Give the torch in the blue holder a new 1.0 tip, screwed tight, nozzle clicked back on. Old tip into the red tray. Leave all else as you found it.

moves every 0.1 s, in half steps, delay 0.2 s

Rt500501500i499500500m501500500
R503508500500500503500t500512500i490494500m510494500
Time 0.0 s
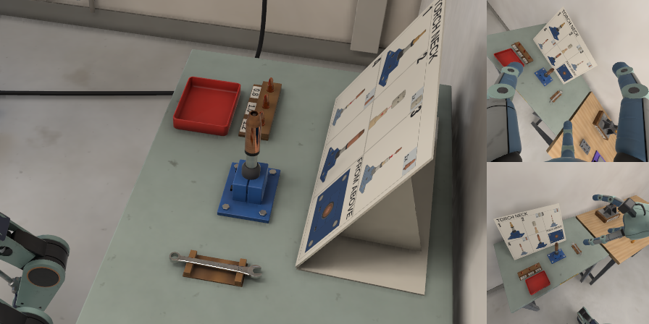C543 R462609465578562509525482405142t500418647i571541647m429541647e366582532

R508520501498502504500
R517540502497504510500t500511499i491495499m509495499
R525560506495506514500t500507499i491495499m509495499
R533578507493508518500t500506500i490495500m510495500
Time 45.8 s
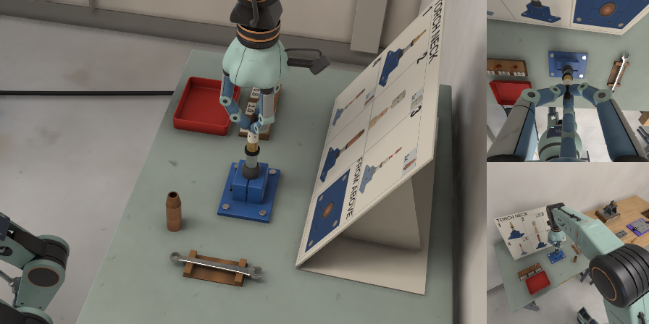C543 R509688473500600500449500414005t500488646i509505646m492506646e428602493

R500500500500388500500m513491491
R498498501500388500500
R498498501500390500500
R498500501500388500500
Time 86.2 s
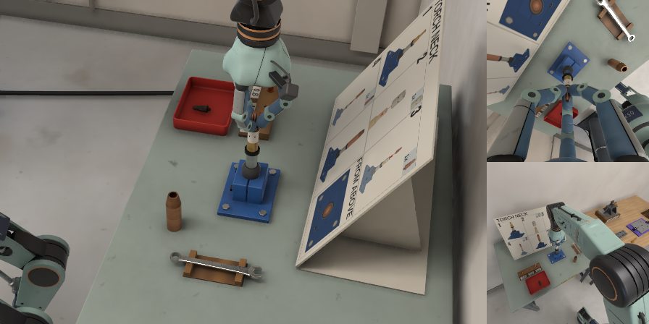C543 R510687473500600500400500503005t500489646i508505645m490505645e428602493

R498500501500496500500t500502499i497499499m503498499
R500500503500494500500t500499500i501501500m499501500
R500500503500484500500t500497500i502502500m498501500
R498500501500448500500
R498500501500410500500
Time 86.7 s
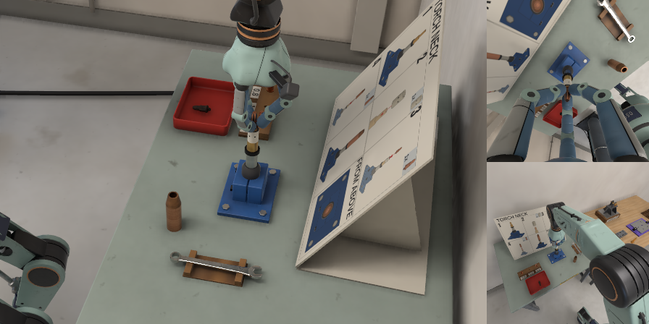C543 R510687473500600500400500500008t500488646i510505646m489505646e428602493

R500500500500394500500
R500500500500390500500
R500500500500390500500i500499500
R500500500500388500500
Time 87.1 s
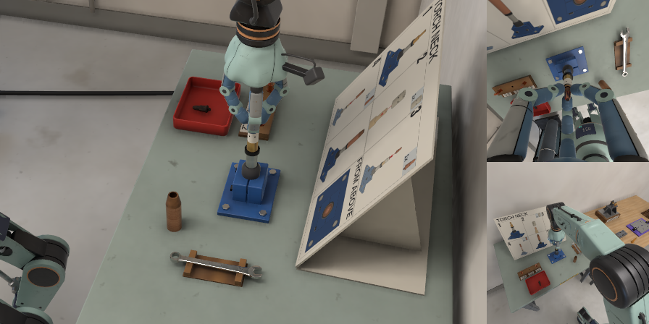C543 R509687473500600500421500439011t500486646i511507646m488506646e428602493

R500500500500390500500i500498499
R500500500500390500500
R500500500500388500500
R500500500500388500500
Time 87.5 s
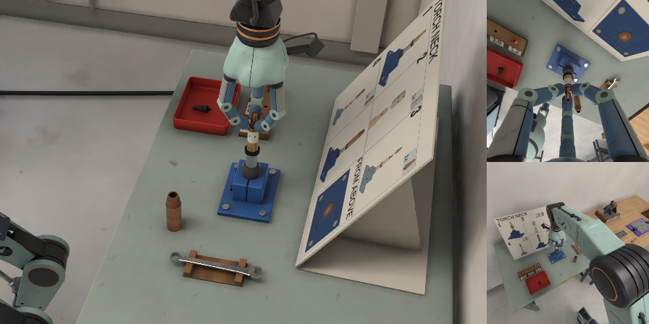C543 R509687473500600500491500400011t500486646i511507646m487506646e428602493

R500500500500390500500
R500500500500390500500
R500500500500390500500
R500500500500390500500i498498500
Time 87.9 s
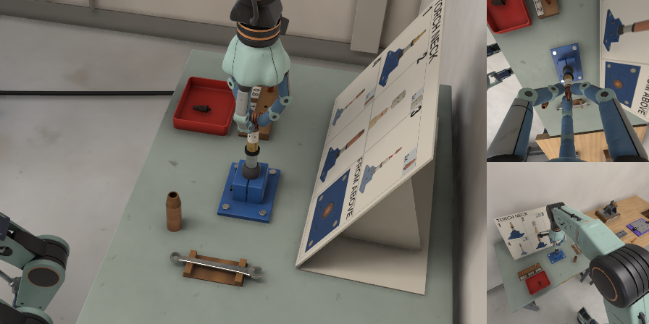C543 R509687473500600500568500427011t500486646i512506645m487506646e428602493

R500500500500392500500
R500500500500392500500
R500500500500388500500
R500500500498388501500i499499499
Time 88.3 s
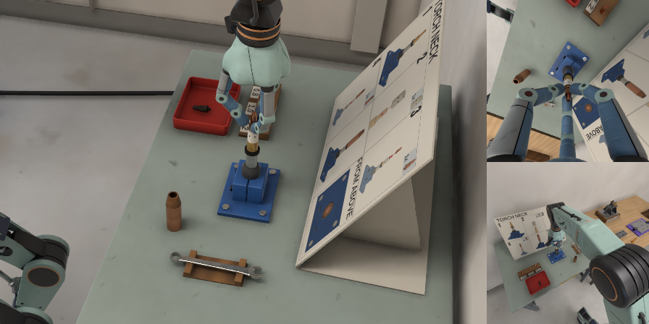C543 R510687473500600500600500500011t500486646i511505646m487506646e428602493

R500500500498388501500
R500500500500388500500
R500500500500388500500i499500499
R500500500500390500500
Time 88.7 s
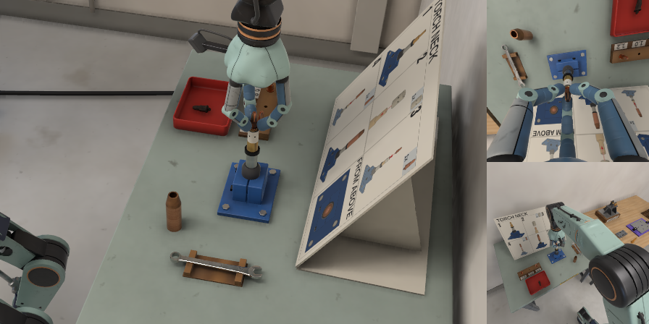C543 R510687473499600500567501574011t500486646i511505646m487506646e428602493

R500500500500390500500
R500500500500388500500
R499498498500388500500
R500498500500390500500
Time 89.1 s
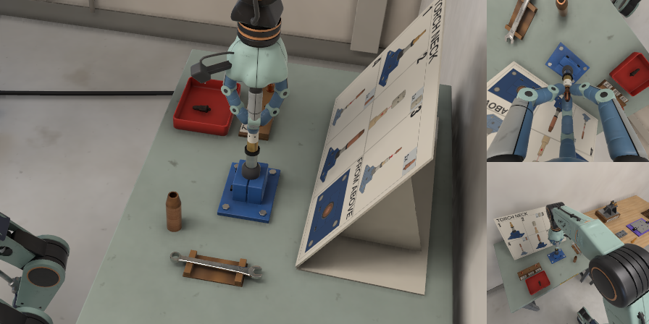C543 R510687473499600500490500600011t500486646i511506645m487506646e428602493

R500500500500390500500i501501500
R500502500500398500500i502501501m500501500
R500500500500436500500
hold
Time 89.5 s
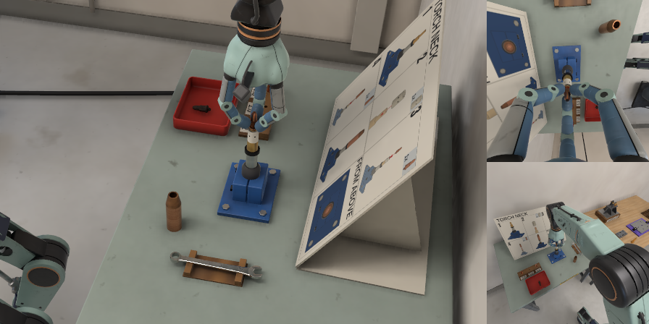C543 R510687473499600500421499561011t500486646i511506645m487506646e428602493

hold
R500500500500500500500
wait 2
Rt500503501i497499501m503499501
hold
Rt500503501i496498501m504498501
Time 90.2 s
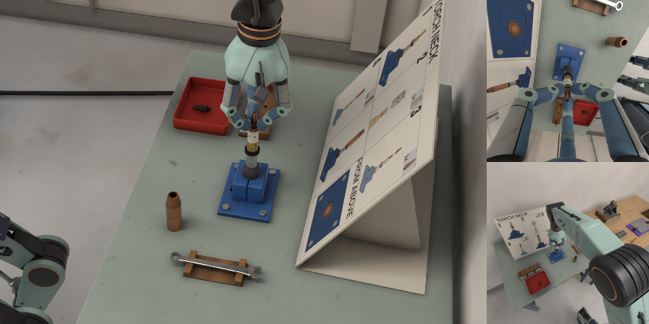C543 R510687473499600500411499545012t500486646i512507646m487507646e428602493

Rt500498500m501500500
Rt500504498i495497497m506497497
Rt500509495i490494493m511494493
R500502500500508500500t500511495i488493492m512493493
R500500500500546500500t500508496i491495494m509494494
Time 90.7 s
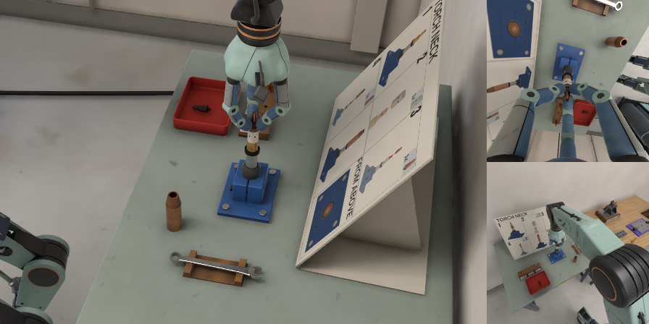C543 R509687473499600500411499545008t500487647i510506647m489506647e428602493

R500500500500588500500
R500500500500608500500t500508496
R500500500500610500500t500509496i489495494m510492494
R500500500500610500500t500510495i487496493m510490493
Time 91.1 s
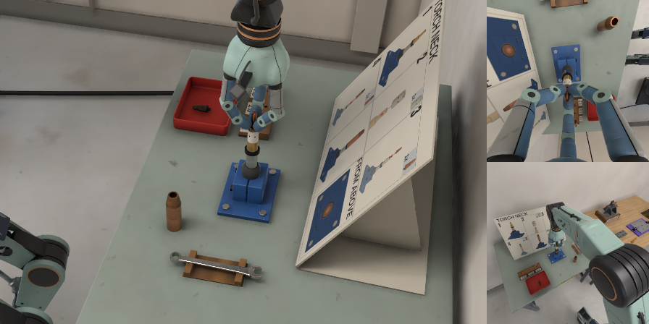C543 R510687473499600500439499579006t500488646i509504646m491507646e428602493

R500498500500610500500
R500498500500612500500m510489492
R500500500500612500500
R499500498500612500500i486496492
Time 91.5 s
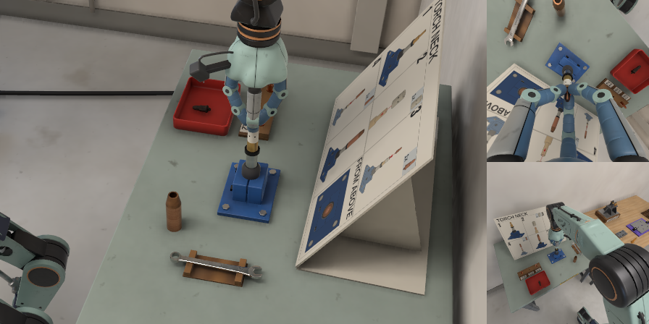C543 R510687473500600500516500599005t500489646i509504646m491507646e428602493

R499498498500612500500
R499498498500612500500m509488493
R499500498500612500500
R499500498500610500500
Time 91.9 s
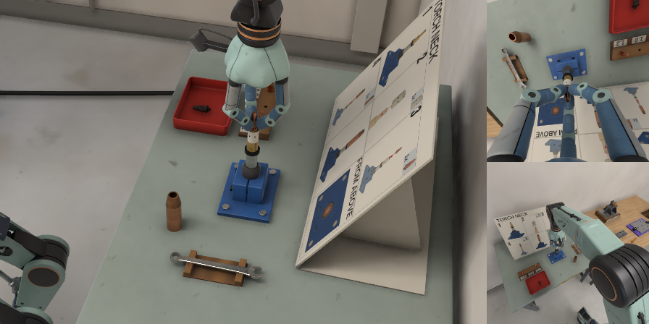C543 R510687473500600500584500554005t500489646i509504646m491507646e428602493

R497498500500612500500
R497498500500610500500i486497492m509488492
R499500498500612500500
R499500498500612500500
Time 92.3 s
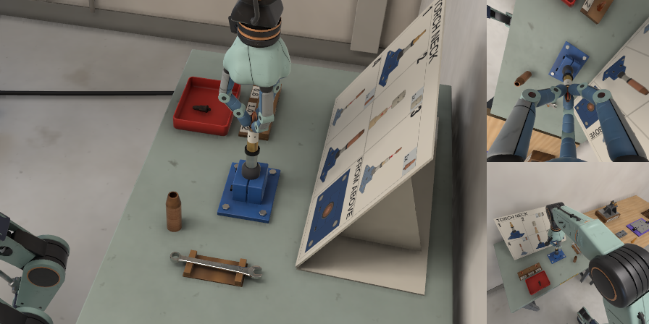C543 R510687473500600500597500474005t500490646i509504646m491506646e428602494

R497498500500612500500
R497498500500610500500
R497498500502612499500
R497498500502612499500
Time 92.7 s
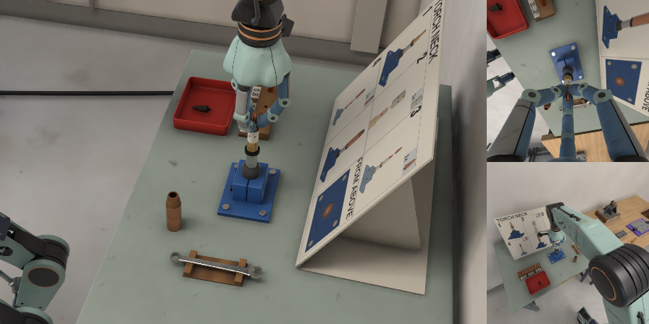C543 R510687473499600500546500411005t500490646i509505646m491505646e428602493

R497498500500612500500
R497498500500612500500
R498498501500610500500
R498498501500610500500
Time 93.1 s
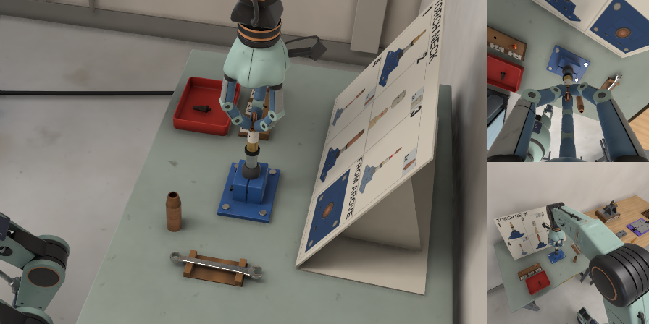C543 R510687473500600500464500407005t500489646i509505646m491505645e428602493

R498498501500612500500
R498498501500612500500
R498498501500606500500
R498498501500564500500
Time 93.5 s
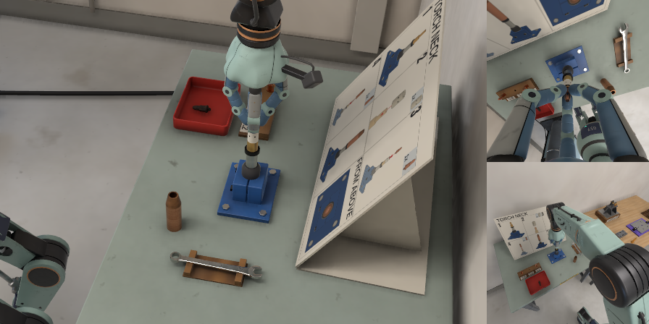C543 R510687473500600500407500464005t500489646i509505646m490504645e428602493

R498498501500522500500i486497493m510491493
hold
hold
Rt500507496i490497495m508493495
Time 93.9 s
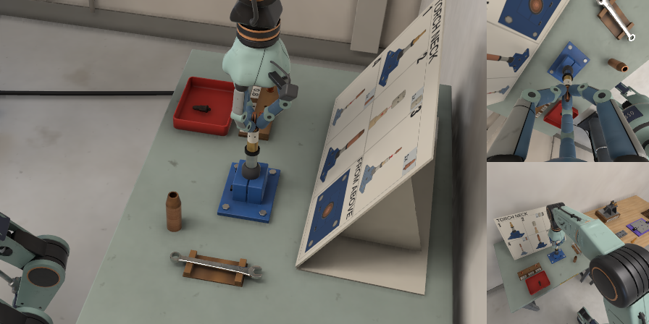C543 R510687473500600500400500502005t500489646i508505645m490504645e428602493

R498498501500496500500t500503499i497499499m503498499
R498498501500494500500t500499500i501500500m499501500
R500500500500486500500t500497500i503501500m497501500
R500500500500450500500
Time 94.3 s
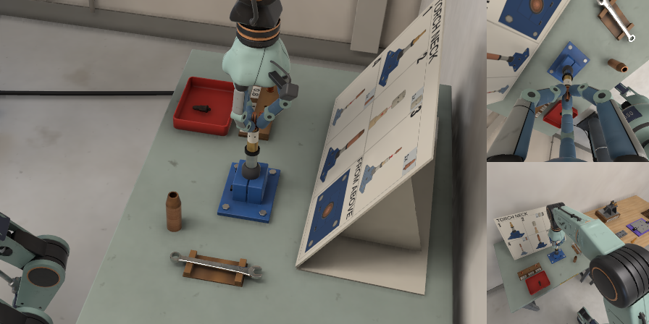C543 R510687473500600500400500501006t500488646i509506646m490504646e428602493

R500500500500410500500
R500500500500392500500m500501500
R500500500500390500500
R500500500500392500500
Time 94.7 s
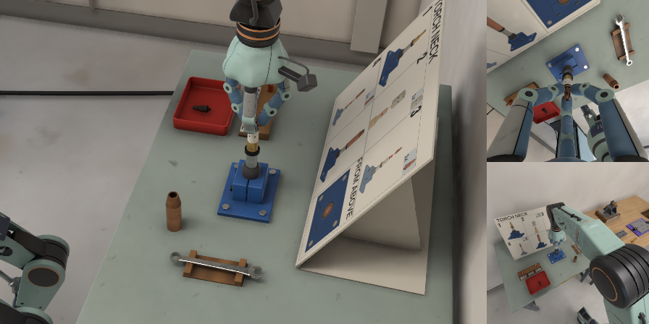C543 R509687473500600500410500455012t500485646i511507646m487505646e428602493

R500500500500390500500
R500500500500390500500
R500500500500390500500
R500500500500390500500
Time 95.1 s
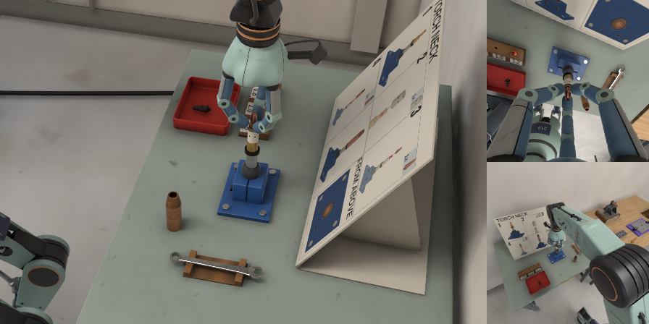C543 R509687473500600500472500404012t500486646i512507646m488506646e428602493

R500500500500390500500
R500500500500388500500
R500500500500390500500
R500500500500388500500
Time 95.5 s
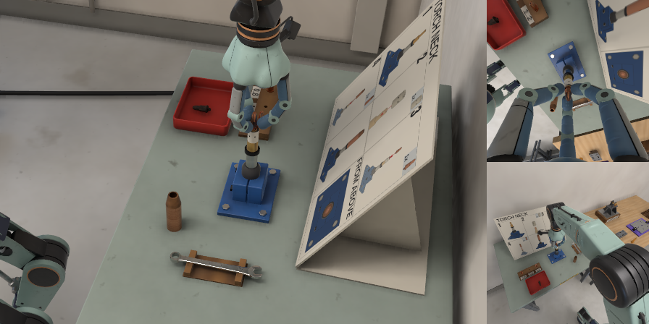C543 R509687473500600500551500414012t500486646i512507646m488506646e428602493

R500500500500390500500
R500500500500388500500
R500500500500388500500
R500500500500388500500t500499500i501501500m499501500
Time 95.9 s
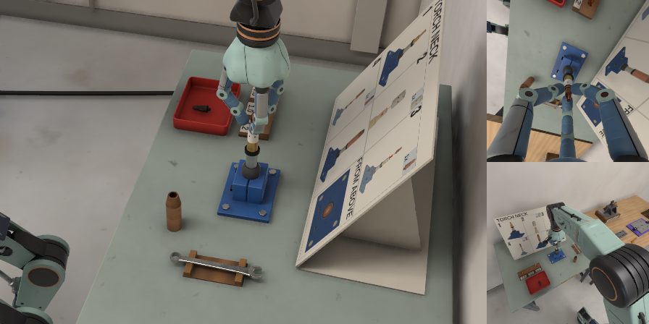C543 R509687473500600500598500479012t500486646i512507646m488506646e428602493

R500500500500390500500
R500500500500390500500
R500500500499390498500
R500500500499390498500i501500501
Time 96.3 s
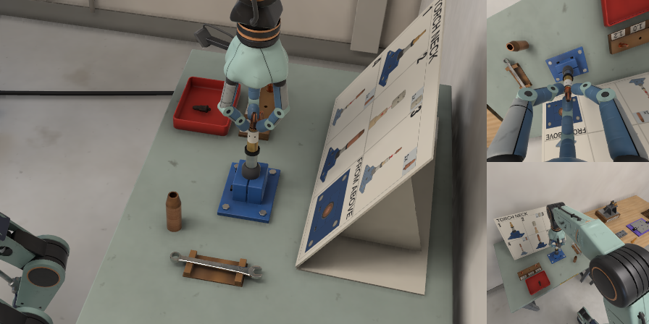C543 R509687473500600501581500559013t500485646i512508646m487507646e428602493

R500500500498388501500m499501501
R500500500498390501500
R501500502500390500500t500499501
R500500500500390500500
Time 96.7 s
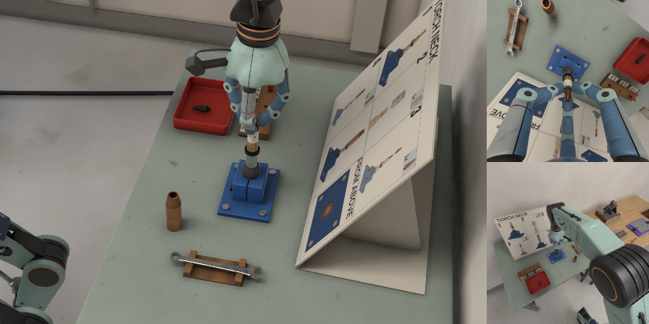C543 R509687473499600500511500599015t500485646i514508647m486507646e428602493

R500500500500390500500
R500500500500392500500
R500500500500398500500
R500500500500436500500
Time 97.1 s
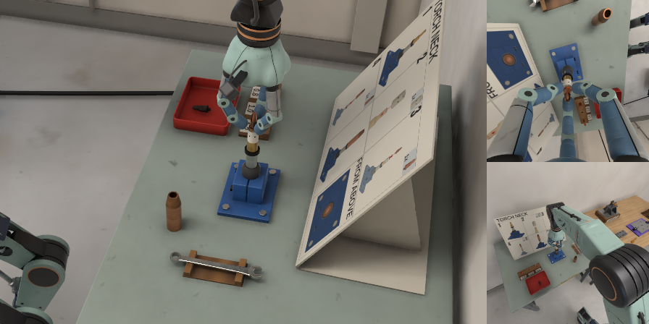C543 R510687473500600500434500576016t500484647i514508647m486508647e428602493

R500500500500478500500
hold
hold
Rt500506500i495497500m505498500
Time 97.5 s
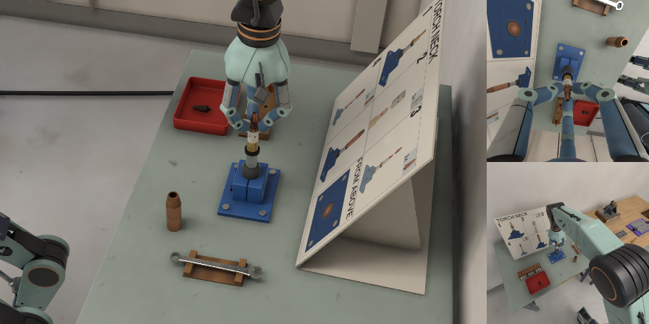C543 R510687473499600500410499545016t500484647i514508647m486508647e428602493

hold
Rt500506500i495497500m505497500
Rt500501499i495497499m505497499
Rt500504498i495497498m504497498
Rt500509495i491495494m509495494
